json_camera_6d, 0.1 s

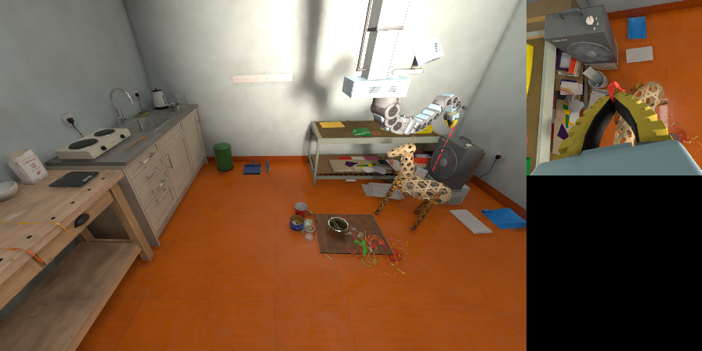R 1515 -398 1689, 49 64 59, 19 58 -79, 0. Base. Camera 1588, -4 -84 -54
{"arm": {"position": [1.515, -0.398, 1.689], "rotation": [0.852, -0.499, -0.158, 0.194, 0.582, -0.790], "gripper": 0.000}, "base": [0.000, 0.000, 0.000]}

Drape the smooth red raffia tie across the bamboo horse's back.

{"arm": {"position": [1.514, -0.384, 1.688], "rotation": [0.817, -0.575, -0.035, 0.318, 0.500, -0.806], "gripper": 0.000}, "base": [0.000, 0.000, 0.000]}
